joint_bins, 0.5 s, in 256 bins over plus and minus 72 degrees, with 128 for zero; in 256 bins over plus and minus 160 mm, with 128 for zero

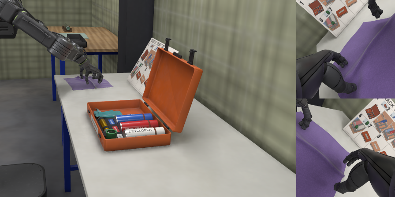R joints 56 28 -92 98 18 -66 80, 505 -39 36, 2 0 -100, 99 13 2, 54, tips 12 6 105, 20 72 105, 5 73 105, -8 34 55, -18 32 50. L joints 38 43 -72 101 17 -55 61, 500 144 13, 2 0 -100, -98 17 -2, 52, tips 12 -9 105, 20 -74 105, 5 -73 105, -8 -34 54, -18 -33 49. Torso joints 811. Base. Camera 180 -1958 607, 31 90 -32, 95 -31 5

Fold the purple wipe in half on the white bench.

128 128 128 128 128 128 128 171 128 128 128 128 128 128 128 128 128 128 128 128 128 128 128 128 128 128 128 128 128 128 215 128 130 128 128 131 128 128 128 128 128 128 129 128 128 129 128 128 128 128
